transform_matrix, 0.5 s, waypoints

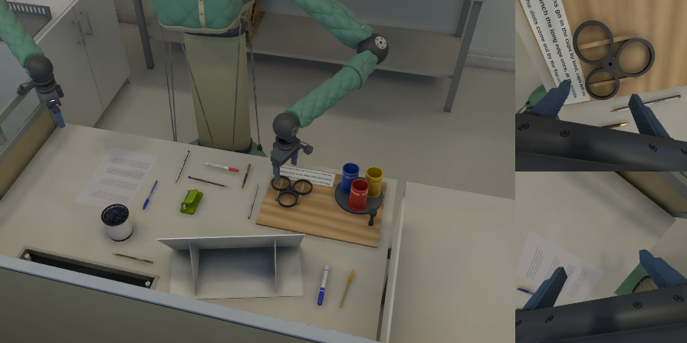R 563 -424 221, 0 0 -100, -78 -63 0, 110. L 599 424 98, 0 0 -100, 87 -50 0, 88. Base. Camera 1947 600 1519, -67 -14 -72, -17 98 -3
right matrix: 0.626 -0.780 0.001 0.563 -0.780 -0.625 0.002 -0.424 -0.001 -0.002 -1.000 0.221; gripper: 0.110
left matrix: 0.497 0.868 0.001 0.599 0.868 -0.497 0.004 0.424 0.004 -0.001 -1.000 0.098; gripper: 0.088
base: 0.000 0.000 0.000

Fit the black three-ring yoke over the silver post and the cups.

right matrix: 0.626 -0.780 0.000 0.563 -0.780 -0.626 0.001 -0.424 0.000 0.000 -1.000 0.220
left matrix: 0.578 0.816 0.000 0.595 0.816 -0.578 0.005 0.408 0.004 -0.003 -1.000 0.090
